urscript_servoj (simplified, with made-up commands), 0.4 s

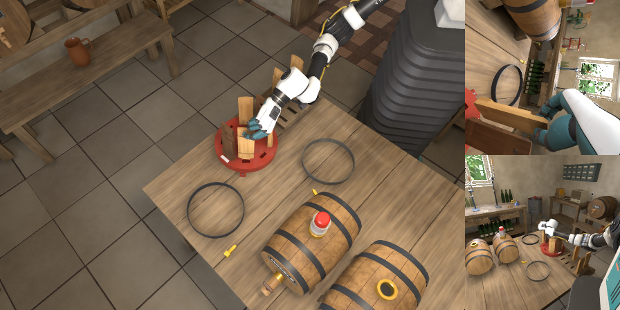R joints 11 45 74 5 -39 -19, 494 -671 1000, 11 -78 -62, 99 15 -1, 8, tips 15 36 124, 23 59 125, 6 59 125, -10 42 56, -22 42 51. Torso joints 454. Base. Camera 1128 -551 1909, -50 -14 -85, -20 98 -5
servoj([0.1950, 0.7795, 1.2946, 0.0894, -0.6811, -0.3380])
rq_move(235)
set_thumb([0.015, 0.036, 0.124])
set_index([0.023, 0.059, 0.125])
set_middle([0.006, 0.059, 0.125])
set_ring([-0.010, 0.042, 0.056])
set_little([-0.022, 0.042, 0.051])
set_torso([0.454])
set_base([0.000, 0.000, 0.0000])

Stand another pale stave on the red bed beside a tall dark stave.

servoj([0.2047, 0.7375, 1.1865, 0.0560, -0.5626, -0.3544])
rq_move(255)
set_thumb([0.017, 0.053, 0.118])
set_index([0.022, 0.052, 0.123])
set_middle([0.006, 0.051, 0.122])
set_little([-0.021, 0.042, 0.051])
set_base([0.000, 0.000, -0.0001])
